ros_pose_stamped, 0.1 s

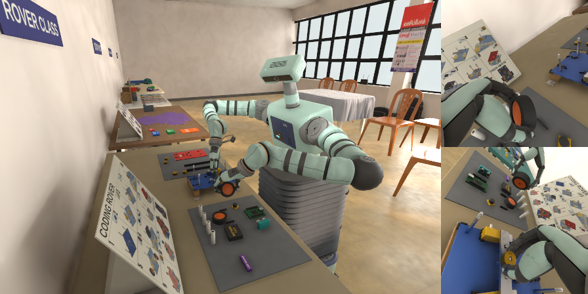R 489 -3 77, -1 -1 -100, 57 82 -2, 17, tips 12 25 104, 20 55 105, 6 55 104. L 522 231 116, -7 -34 -94, -98 20 0, 50, tips 13 -8 104, 20 -70 105, 6 -70 105. Base. Camera 793 921 560, -31 -88 -35, -94 34 -1
right_pose: {position: {x: 0.4887, y: -0.0033, z: 0.0768}, orientation: {x: -0.297, y: -0.955, z: 0.007, w: 0.004}}
right_gripper: {position: 0.0173}
right_thumb: {thumb_x: 0.0116, thumb_y: 0.0254, thumb_z: 0.1038}
right_index: {index_x: 0.0198, index_y: 0.0555, index_z: 0.1049}
right_middle: {middle_x: 0.0056, middle_y: 0.0552, middle_z: 0.1043}
left_pose: {position: {x: 0.5222, y: 0.2308, z: 0.1159}, orientation: {x: 0.622, y: -0.763, z: 0.112, w: 0.134}}
left_gripper: {position: 0.0497}
left_thumb: {thumb_x: 0.0132, thumb_y: -0.0080, thumb_z: 0.1044}
left_index: {index_x: 0.0198, index_y: -0.0704, index_z: 0.1051}
left_middle: {middle_x: 0.0056, middle_y: -0.0703, middle_z: 0.1051}
base: {forward: 0.0000, left: 0.0000, turn_left: 0.000}

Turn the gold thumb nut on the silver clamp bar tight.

right_pose: {position: {x: 0.4888, y: -0.0022, z: 0.0778}, orientation: {x: -0.508, y: -0.862, z: 0.001, w: 0.001}}
right_gripper: {position: 0.0029}
right_thumb: {thumb_x: 0.0141, thumb_y: 0.0362, thumb_z: 0.1005}
right_index: {index_x: 0.0188, index_y: 0.0489, index_z: 0.1030}
right_middle: {middle_x: 0.0054, middle_y: 0.0500, middle_z: 0.1026}
left_pose: {position: {x: 0.5221, y: 0.2306, z: 0.1162}, orientation: {x: 0.622, y: -0.763, z: 0.112, w: 0.134}}
left_gripper: {position: 0.0347}
left_thumb: {thumb_x: 0.0148, thumb_y: -0.0227, thumb_z: 0.1033}
left_index: {index_x: 0.0190, index_y: -0.0623, index_z: 0.1051}
left_middle: {middle_x: 0.0058, middle_y: -0.0643, middle_z: 0.1042}
base: {forward: 0.0000, left: -0.0001, turn_left: 0.000}
